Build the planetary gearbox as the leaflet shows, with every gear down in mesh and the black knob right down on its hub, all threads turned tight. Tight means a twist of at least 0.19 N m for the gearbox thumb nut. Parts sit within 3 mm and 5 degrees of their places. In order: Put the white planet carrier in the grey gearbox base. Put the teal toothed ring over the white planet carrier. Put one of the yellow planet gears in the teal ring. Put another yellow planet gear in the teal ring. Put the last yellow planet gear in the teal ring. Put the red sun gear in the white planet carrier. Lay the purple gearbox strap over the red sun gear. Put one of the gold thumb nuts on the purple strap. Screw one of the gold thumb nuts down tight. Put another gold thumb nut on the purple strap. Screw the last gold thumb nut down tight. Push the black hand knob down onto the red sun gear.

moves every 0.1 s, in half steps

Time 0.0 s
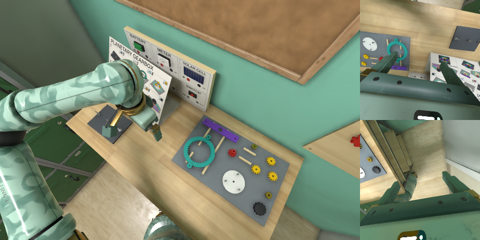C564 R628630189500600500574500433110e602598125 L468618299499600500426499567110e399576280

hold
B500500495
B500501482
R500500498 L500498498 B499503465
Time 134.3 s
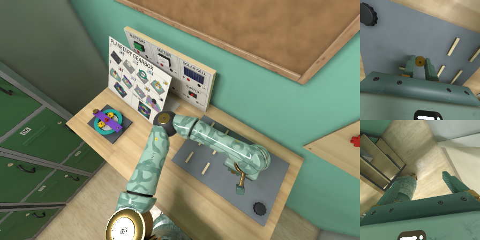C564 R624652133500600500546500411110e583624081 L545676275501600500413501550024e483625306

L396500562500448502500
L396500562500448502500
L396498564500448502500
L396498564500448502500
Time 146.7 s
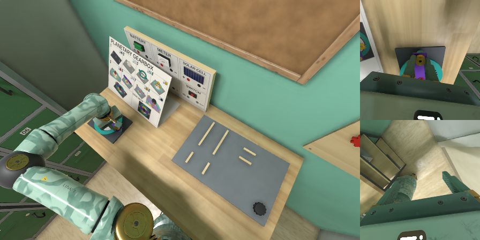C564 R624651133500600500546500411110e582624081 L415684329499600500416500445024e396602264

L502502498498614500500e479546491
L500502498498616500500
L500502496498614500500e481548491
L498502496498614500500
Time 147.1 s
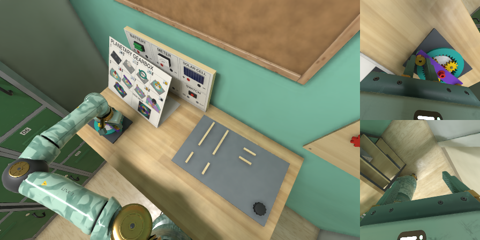C564 R624651133500600500545500411110e582624081 L416684329500600500403500525024e392611263

L498502496498614500500e488548495
L496504496498614500500
L496504496498612500500e492548495
L494504496500612502500
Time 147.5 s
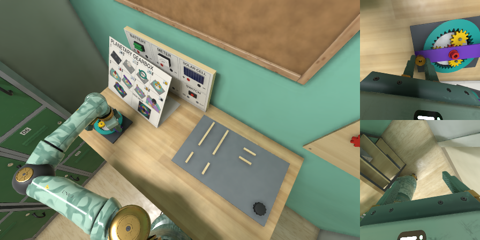C564 R624652133500600500545500411110e583624081 L416684329501600500452500588024e390621262

L494504496500614502500e496546498
L494504498498614500500
L494504498498614500500e500546502
L492506500500612500500
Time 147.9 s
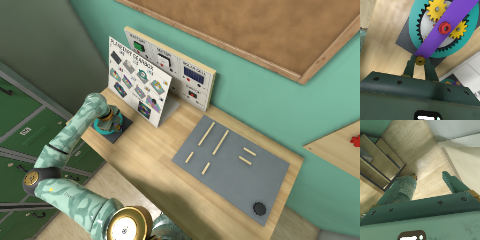C564 R624652133500600500546500411110e583624081 L416683329501600500533500594024e389630261

L494506500500612500500e502548500
L494506500500612500500
L494506502500614500500e506546502
L496506502500614500500
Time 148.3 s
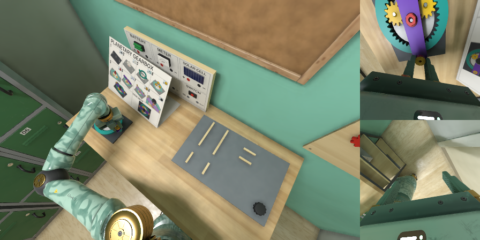C564 R624652133500600500546500411110e583624081 L416683328500600499591500540024e390638262

L496506502502614500500e510550503
L498508502502612498500
L498508502500614498500e514550503
L500508502500614498500e516548507
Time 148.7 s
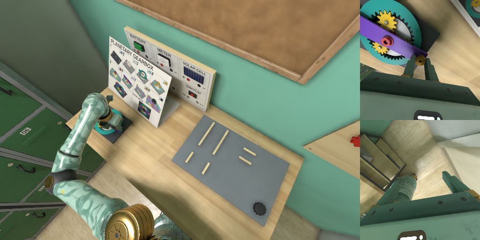C564 R624651133500600500546500411110e583624081 L415683329500600500592500460024e392647263

L502508502500606498500e516544507
L502508502500568498500e512530505
hold
hold
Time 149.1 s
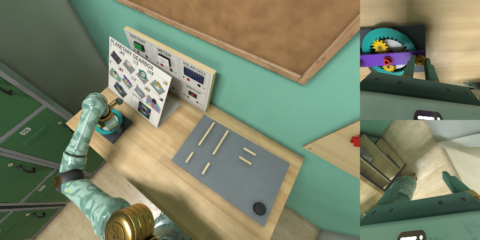C564 R624651133500600500546500411110e583624081 L415683329500600500561500421024e394652264

hold
L504508500500500500510
hold
hold
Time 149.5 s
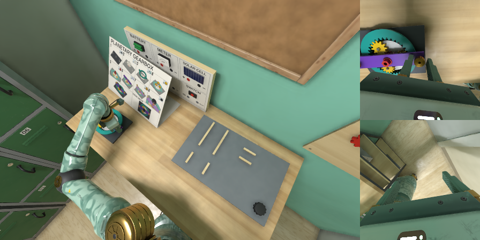C564 R624651133500600500545500411110e582624081 L416684329499600500561501420034e394653264

L500500498500500498500
L498498498500492498500
L498498500500454500500
L498498500500414502500e488468497
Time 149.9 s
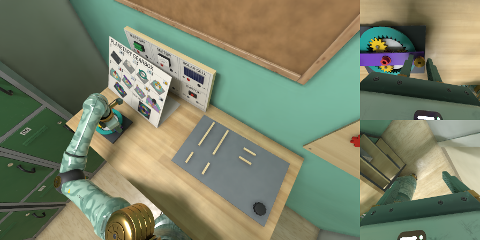C564 R624651133500600500546500411110e582624081 L415684329500600500571500429034e393651263

L498498500500392502500
L500498500500388500500e488462495
L500498500502388500500
L498498500502388500500e490462493
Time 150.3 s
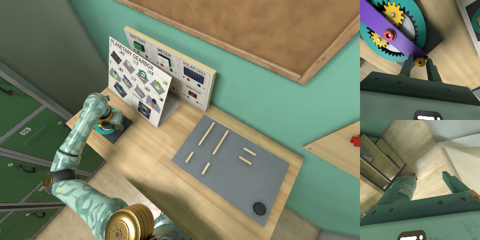C564 R624651133500600500546500411110e582624081 L415684329500600500600500501034e391643262

L498498500500388502500e492462494
L498498502500388502500
L500498502502388500500e496460500
L498498500502388500500
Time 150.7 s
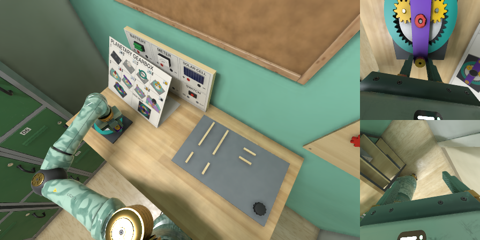C564 R624651133500600500546500411110e583624081 L415684329500600500567500574034e389634262

L498498498500388500500e498460498
L498500500500388500500
L500500500502388500500e500460498
L500498500502388500500
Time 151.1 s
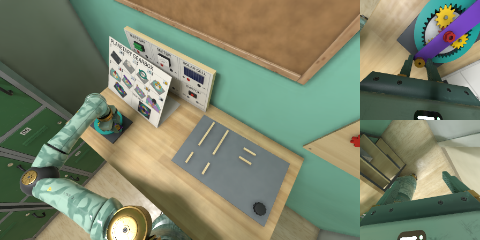C564 R624651133500600500546500411110e583624081 L415684329500600500492500600034e389625261

L498498500500388500500e504460502
L498498500500388500500
L500498502502388500500e508460504
L500498500502388500500
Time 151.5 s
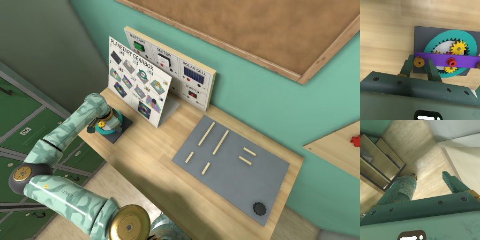C564 R624651133500600500546500411110e583624081 L415684329500600500421500562034e391616262

L500498500502390498500e512460505
L498498500502388498500
L498498500500388500500e514460507
L500498500500388500500
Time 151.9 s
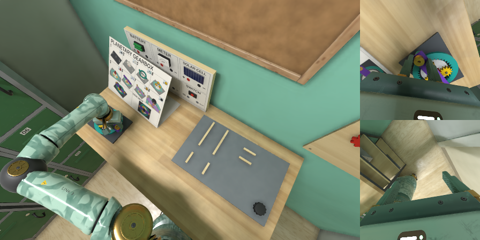C564 R624651133500600500546500411110e583624081 L415684329500600500401500485034e394607263

L500498500502390498500
L500498500502388500500e523458509
L500498500502388500500
L500500502502396498500
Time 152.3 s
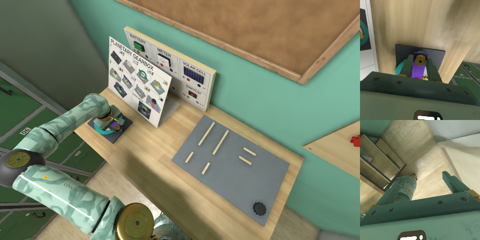C564 R624651133500600500546500411110e583624081 L415684329500600500444500417034e399598266

L498498502502434498500
L498498500500476500500
hold
L500500500500500500473
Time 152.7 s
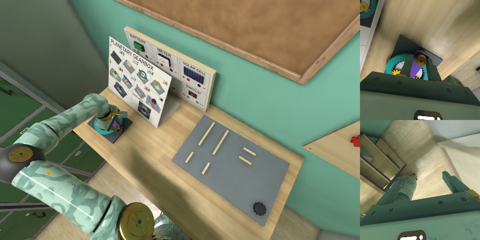C564 R624651133500600500546500411110e583624081 L415684329500600500470500405034e401594267

hold
hold
hold
L500500502502508500500
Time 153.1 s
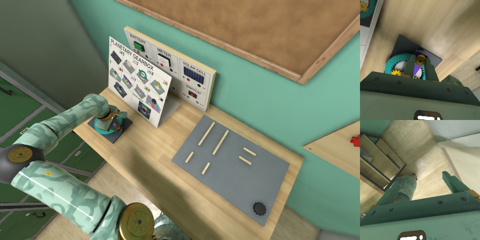C564 R624651133500600500546500411110e583624081 L415684328500600500470499405024e401594267

L500500502500546500500
L500500502500588500500e473540488
L500500500500610500500
L500500500498614500500
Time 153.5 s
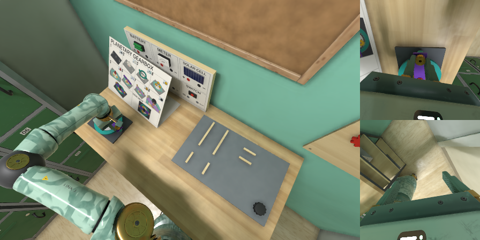C564 R624651133500600500545500411110e583624081 L415684329500600500420500440024e397600265

L500502498498614500500e475548489
L500502498498612500500
L498502496498612500500e479548491
L496502496498614500500
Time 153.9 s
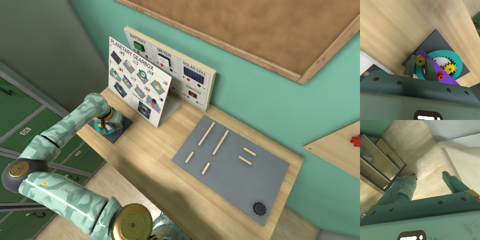C564 R624651133500600500545500411110e583624081 L416684329500600500402500518024e393610263

L496502496498614500500e486548493
L494504496498614502500
L494504496498612502500e490546495
L492504496500612502500
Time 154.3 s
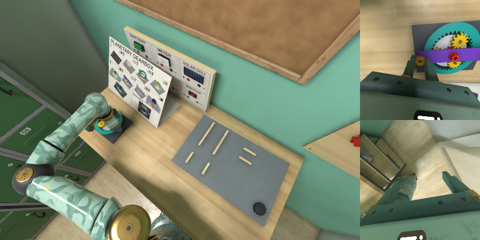C564 R624652133500600500546500411110e583624081 L416684329501600500447500585024e390619262

L492504496500612502500e494546496
L492504496498612502500e496546496
L492504498498614502500e498546498
L492506498500614500500e500544500
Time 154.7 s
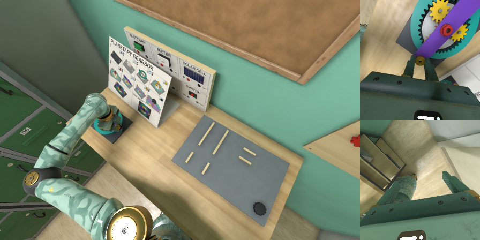C564 R624652133500600500546500411110e583624081 L416684329501600500527500596024e389628261

L492506498500612500500e502546502
L492506500500612502500e502546498
L492506500500614502500e504544500
L492506500500614500500e506544502
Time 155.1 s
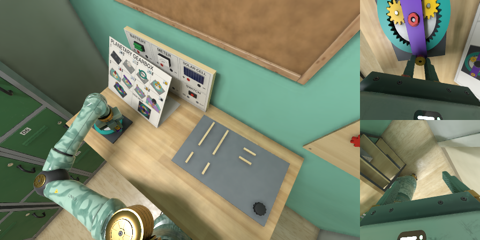C564 R624652133500600500546500411110e583624081 L416684328501600500589500545024e390637261

L494508502500612500500e508544504
L494508502500612500500e510544505
L496508502500612500500e512548505
L496508502500612500500e514548505
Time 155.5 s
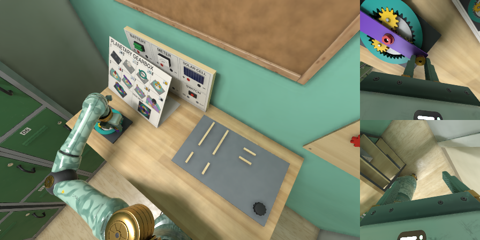C564 R624651133500600500546500411110e583624081 L415683329500600500594500466024e391646262

L498508500500614500500e516546507
L500508500500606498500e516542507
L500508500500568498500
L500508500500526498500
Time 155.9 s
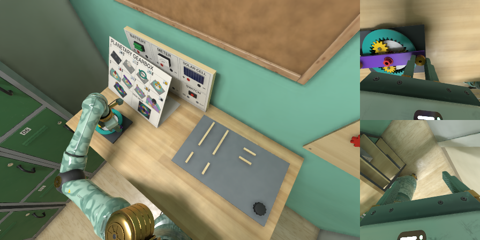C564 R624652133500600500546500411110e583624081 L415683329500600500558501418024e394653264

hold
hold
L502508500498500500510
hold
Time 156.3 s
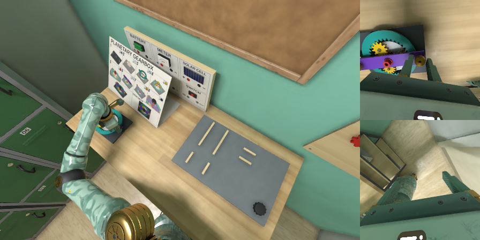C564 R624651133500600500546500411110e583624081 L415684329499600500557500418034e394653264

hold
L500500498
L500500498500492500500
L498500498500454500500
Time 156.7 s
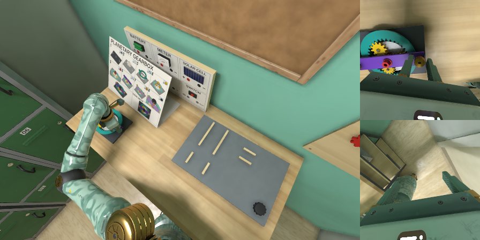C564 R624651133500600500546500411110e583624081 L415684329500600500561500421034e394653264

L498500500500412500500e488470495
L496500500500388500500
L498500500500386502500e488462495
L498498500500386502500
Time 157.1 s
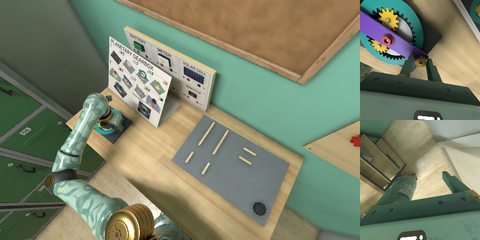C564 R624652133500600500546500411110e583624081 L415684329500600499599500487034e392646263

L500498500502386502500e490462495
L498498500502386500500
L498500498502388500500e492458494
L498498500500388500500e496460500
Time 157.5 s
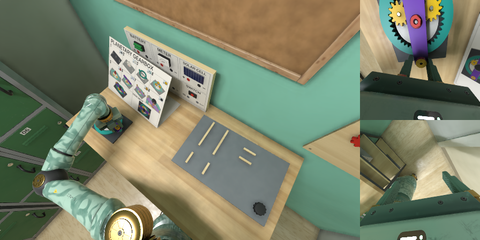C564 R624651133500600500546500411110e582624081 L415685329500600500576500565034e389637261

L502498502500388500500
L500498502500388500500e498460500
L498498500502388500500
L498498500502386500500e500460498
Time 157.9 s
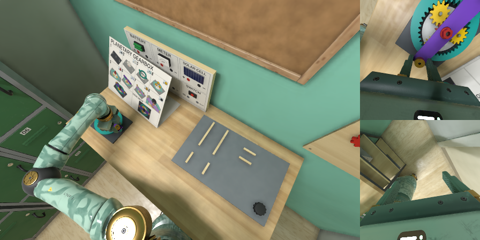C564 R624651133500600500546500411110e582624081 L415684329500600500504500600034e389628261

L500498500500388500500
L500498500500388500500e506458504
L500498500500388500500
L498498500502386500500e506462502
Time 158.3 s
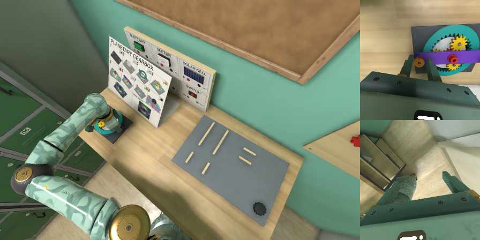C564 R624651133500600500546500411110e583624081 L415684329500600500429500571034e390618262

L498498500502388500500
L498498500502388500500
L500498500500388500500e514456507
L502498500502388498500
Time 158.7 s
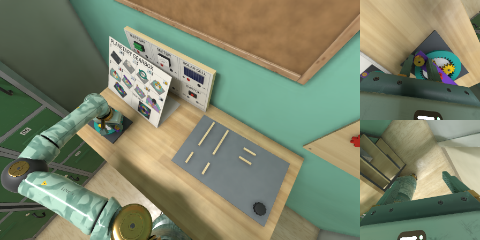C564 R624651133500600500546500411110e582624081 L415684329500600500400500497034e393609263

L500498502502388498500e516460507
L498498500502386500500
L500500500502388500500e523458511
L500498500502388498500
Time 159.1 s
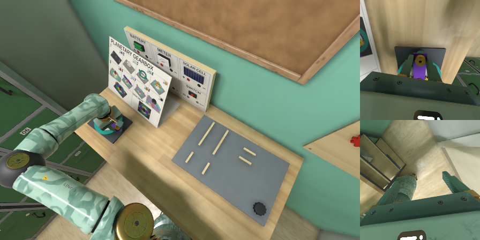C564 R624651133500600500546500411110e582624081 L415685329500600500435500424034e397600265

L500498500502396498500
L498498500500432500500
hold
hold
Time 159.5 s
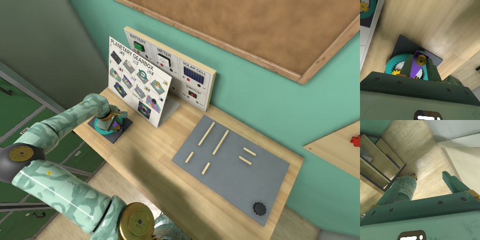C564 R624651133500600500546500411110e582624081 L415684329499600500470499404034e401594267

L500500500502502498473
hold
L500500500500500500500
hold
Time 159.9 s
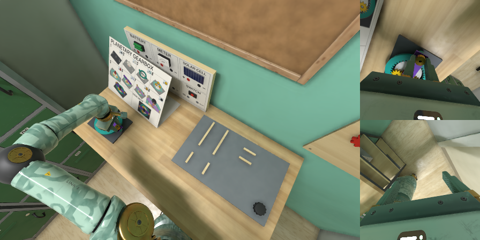C564 R624651133500600500546500411110e583624081 L415685328500600500470500405024e401594267

L500498502500508500500
L500498502500546500500e483524491
L500500502500588500500
L500500500500608500500
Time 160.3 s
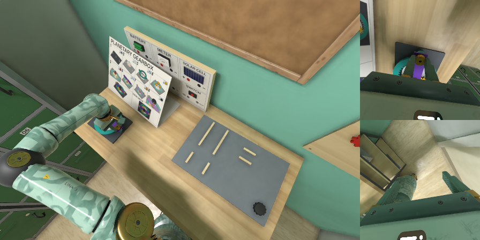C564 R624651133500600500546500411110e583624081 L415684329500600500434500425024e398598266

L500500500498614500500e473546488
L500500498498614500500
L498502498498612500500
L498502496498612500500e479548489
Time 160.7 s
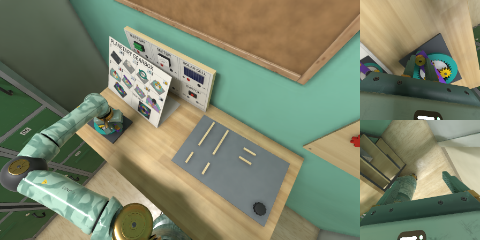C564 R624651133500600500545500411110e583624081 L416684329500600500401500488024e394607264

L496502496498614500500
L496502496498614500500
L494502496500614502500e488546493
L494504496500612502500
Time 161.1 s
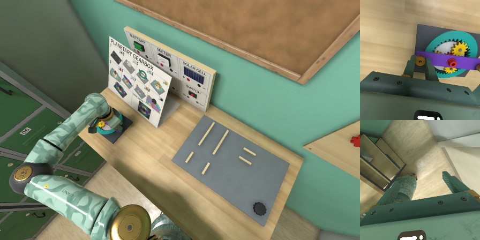C564 R624652133500600500545500411110e582624081 L416684329501600500431500573024e390617262

L492504496498612502500e492546495
L492504496498612502500e494546496
L492504496498612502500e496546496
L492504498500612500500e498544498
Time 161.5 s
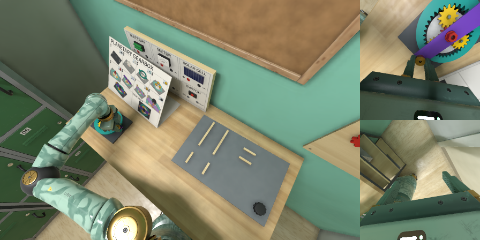C564 R624652133500600500546500411110e583624081 L416684329501600500506500600024e389626261

L492504498500612500500e500544500
L492506498500612502500e502546502
L492506500500612502500e502544498
L492506500500614500500e504544500
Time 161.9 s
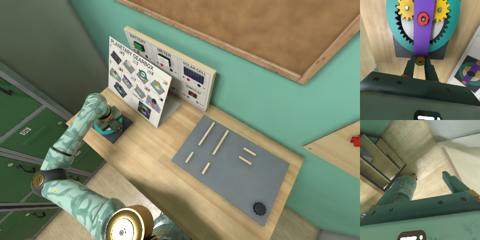C564 R624652133500600500546500411110e583624081 L416684329501600500577500563024e389635261

L492506500500614500500e506544502
L494506500500612500500e508544504
L494506500500612500500
L496508500500614500500e512546507
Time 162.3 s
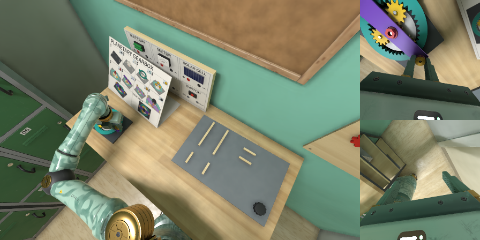C564 R624651133500600500546500411110e583624081 L415684329500600500599500486024e391643262

L496508500500614500500e517550509
L498508500500612498500e516550505
L500508500500604498500e516544505
L500508500500568498500
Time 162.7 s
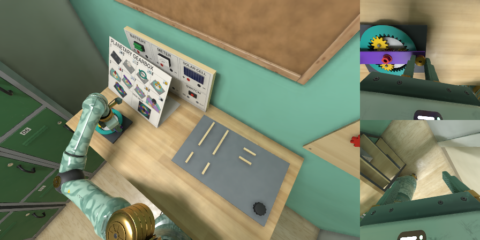C564 R624651133500600500546500411110e583624081 L415684329500600500561500421024e394652264

hold
hold
L500508498498500500500
hold
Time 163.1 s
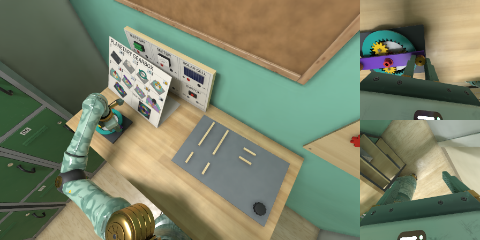C564 R624652133500600500546500411110e583624081 L415684329500600500557500418024e394653264

L502508498498498500510
hold
L500504500
hold
L500502500500492500500
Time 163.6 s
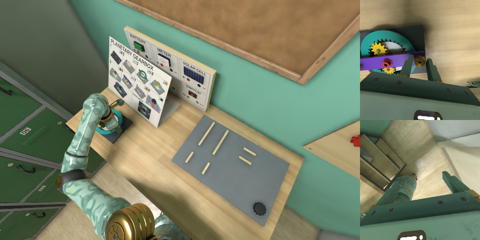C564 R624651133500600500546500411110e583624081 L415684329500600500557500418034e394653264

L500502500500454500500
L498502500500412500500e488468497
L496502498500390500500e486466495
L496500498500384500500
